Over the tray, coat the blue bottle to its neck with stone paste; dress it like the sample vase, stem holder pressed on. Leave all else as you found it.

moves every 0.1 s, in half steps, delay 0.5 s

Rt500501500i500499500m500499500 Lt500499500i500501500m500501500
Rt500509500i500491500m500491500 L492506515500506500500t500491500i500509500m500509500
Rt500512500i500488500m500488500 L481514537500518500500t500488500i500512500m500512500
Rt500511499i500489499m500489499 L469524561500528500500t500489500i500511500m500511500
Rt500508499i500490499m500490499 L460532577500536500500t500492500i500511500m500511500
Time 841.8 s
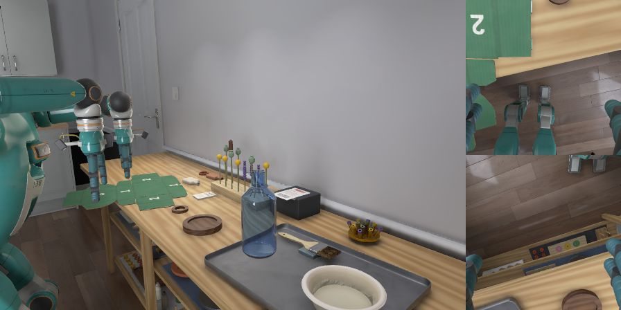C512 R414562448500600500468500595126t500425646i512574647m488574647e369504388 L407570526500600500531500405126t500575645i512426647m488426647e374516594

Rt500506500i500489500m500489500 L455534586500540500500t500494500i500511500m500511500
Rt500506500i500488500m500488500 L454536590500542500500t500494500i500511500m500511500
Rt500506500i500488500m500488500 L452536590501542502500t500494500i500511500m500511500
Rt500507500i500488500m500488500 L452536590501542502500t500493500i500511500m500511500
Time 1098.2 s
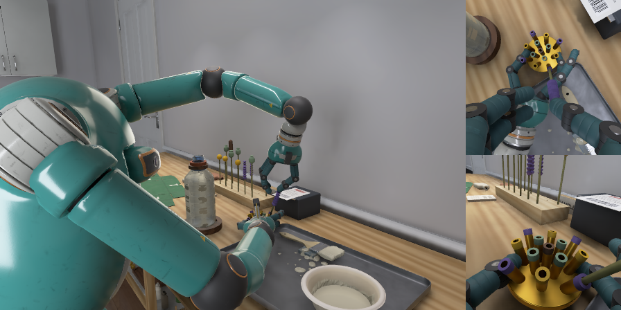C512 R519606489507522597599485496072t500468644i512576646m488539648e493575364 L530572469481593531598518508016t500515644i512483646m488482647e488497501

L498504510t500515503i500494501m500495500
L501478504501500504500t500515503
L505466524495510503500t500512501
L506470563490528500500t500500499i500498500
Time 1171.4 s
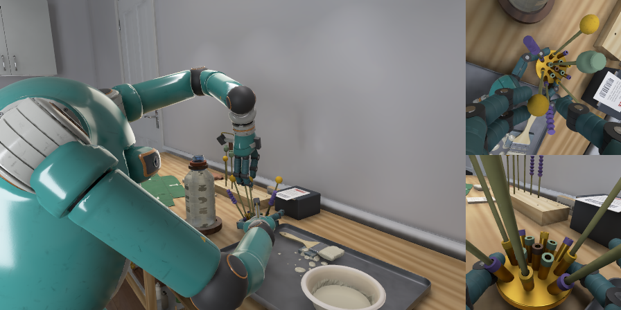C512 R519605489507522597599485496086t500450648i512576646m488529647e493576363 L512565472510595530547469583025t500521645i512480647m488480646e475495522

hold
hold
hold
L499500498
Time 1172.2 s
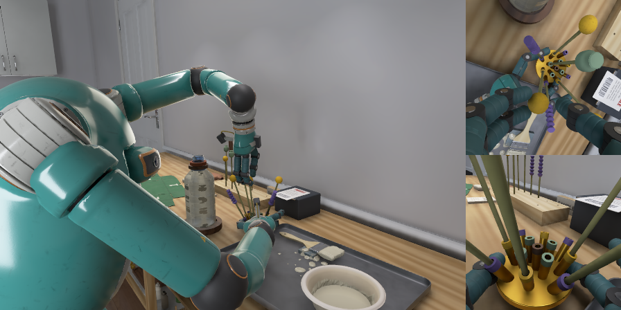C512 R519605489507522597599485496086t500450648i512576646m488529647e493576363 L512564472510595530547469583025t500521645i512480647m488480646e475495522

hold
hold
hold
L500502500t500495500i500505500m500504500
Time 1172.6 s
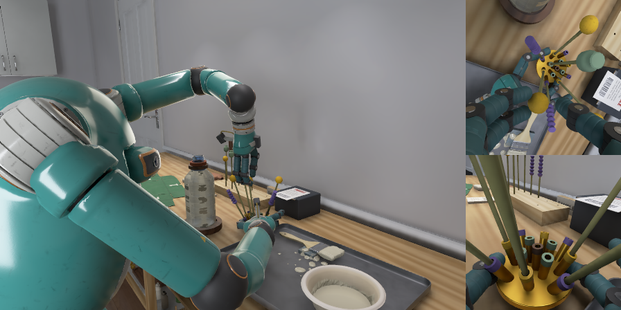C512 R519605489507522597599485496086t500450648i512576646m488529647e493576363 L512564472510595530547469583025t500521645i512480647m488480646e475495522

hold
L500502500t500495500i500505500m500504500
Lt500495500i500505500m500504500
Lt500498500i500506500m500504500
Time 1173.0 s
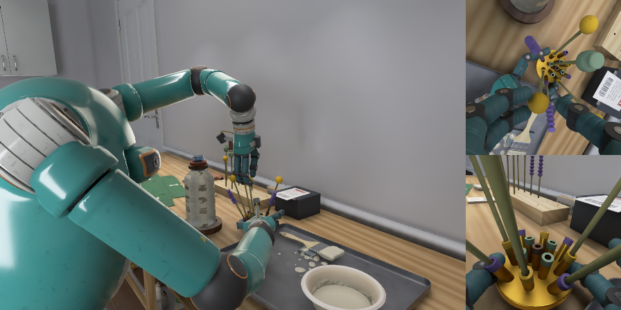C512 R519605489507522597599485496086t500450648i512576646m488529647e493576363 L512564472510595530547469583025t500521645i512480647m488480646e475495522

Lt500496498i500504498m500503499
Lt500485493i500511495m500510496
Lt500475487i500518491m500517492
Lt500473485i500521490m500520491
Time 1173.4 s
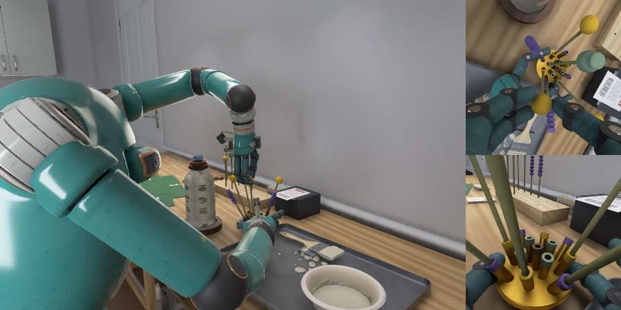C512 R519605489507522597599485496086t500450648i512576646m488529647e493576363 L512564472510595530547469583016t500517645i512485647m488484646e475495522

Lt500474486
Li500521490
hold
hold
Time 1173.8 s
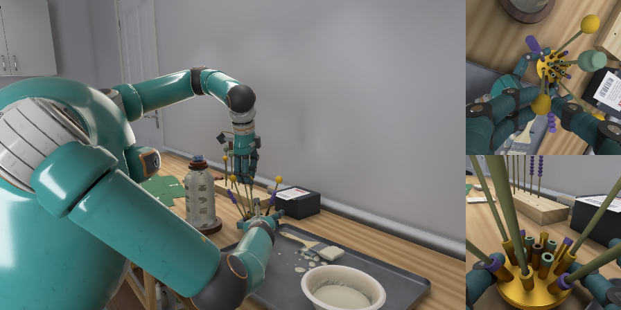C512 R519605489507522597599485496086t500450648i512576646m488529647e493576363 L512564472510595530547469583011t500514645i512487646m488486646e475495522

L503504505
L504510511
L503516513
L503520513
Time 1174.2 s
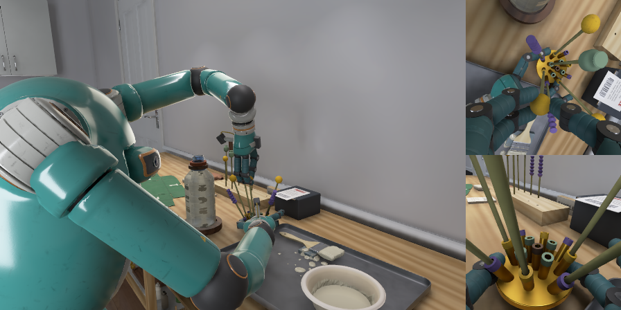C512 R519605489507522597599485496086t500450648i512576646m488529647e493576363 L512565472510595530547469583010t500513644i512487646m488486646e475495522

L504524511
L502526511
L502524509
L500520508
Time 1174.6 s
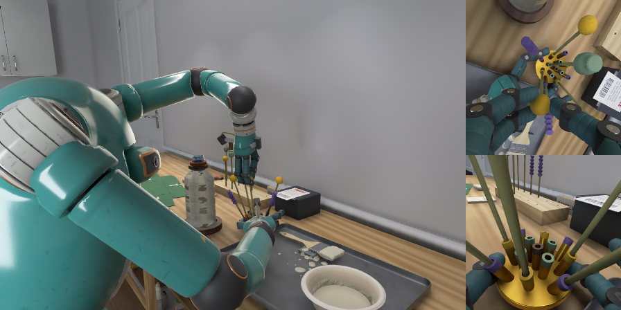C512 R519605489507522597599485496086t500450648i512576646m488529647e493576363 L512566473510595530547470583010t500513644i512487646m488486646e475496522

hold
hold
L501506502
hold
